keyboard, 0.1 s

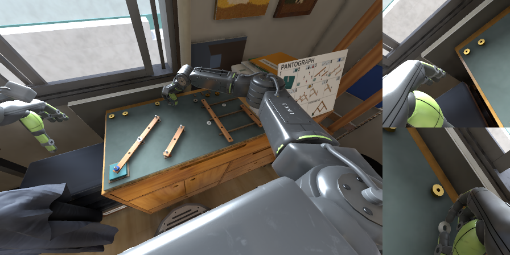R -113 467 544, 0 100 0, -78 0 63, 7, tips 18 31 107, 18 62 108, 6 45 64, -10 41 58, -22 41 53. L -385 294 221, 0 100 0, 36 0 -93, 96, tips 15 12 123, 21 -106 124, 4 -106 125, -13 -107 122, -28 -104 102. Base. Head -21 51. Camera 500, 0 78 63, 100 0 0

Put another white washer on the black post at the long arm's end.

R> a10 r7 s16 x7
